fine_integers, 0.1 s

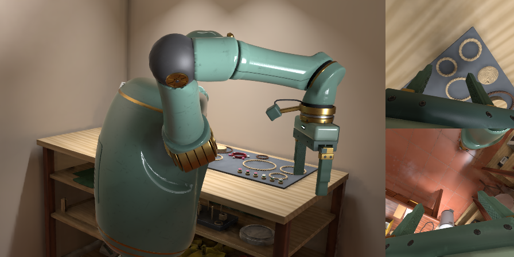R 324 -422 278, 0 0 -100, 0 100 0, 110. L 234 578 79, -1 0 -100, 15 99 0, 69. Base. Camera -35 -1240 565, 14 97 -22, 99 -13 5
32391,-42243,27787,-30,-31409,-20,11000,23370,57848,7921,-2331,-31203,-58,6947,0,0,0

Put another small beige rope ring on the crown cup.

32369,-42214,27798,-29,-31407,-27,11000,24198,57190,6769,-2342,-31287,18,6947,-2,-5,-1
